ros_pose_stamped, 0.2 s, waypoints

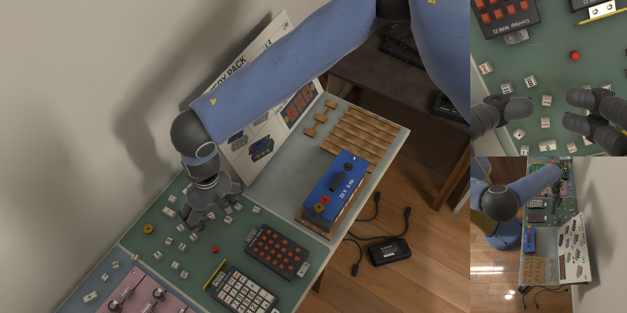R 732 -9 95, 4 0 -100, 9 100 1, 30, tips 0 -27 158, 15 26 160, -15 26 161. Base. Camera 263 183 1092, 47 -28 -83, -62 -78 -9
pose: {position: {x: 0.7322, y: -0.0088, z: 0.0948}, orientation: {x: 0.045, y: 0.999, z: 0.002, w: 0.019}}
gripper: {position: 0.0303}
thumb: {thumb_x: 0.0000, thumb_y: -0.0271, thumb_z: 0.1583}
index: {index_x: 0.0152, index_y: 0.0257, index_z: 0.1602}
middle: {middle_x: -0.0152, middle_y: 0.0257, middle_z: 0.1605}
base: {forward: 0.0000, left: 0.0000, turn_left: 0.000}

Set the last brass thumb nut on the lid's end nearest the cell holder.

pose: {position: {x: 0.7613, y: 0.0269, z: 0.0884}, orientation: {x: -0.051, y: 0.998, z: 0.002, w: 0.026}}
gripper: {position: 0.0305}
thumb: {thumb_x: 0.0000, thumb_y: -0.0265, thumb_z: 0.1583}
index: {index_x: 0.0152, index_y: 0.0258, index_z: 0.1601}
middle: {middle_x: -0.0152, middle_y: 0.0263, middle_z: 0.1604}
base: {forward: 0.0000, left: 0.0001, turn_left: 0.000}
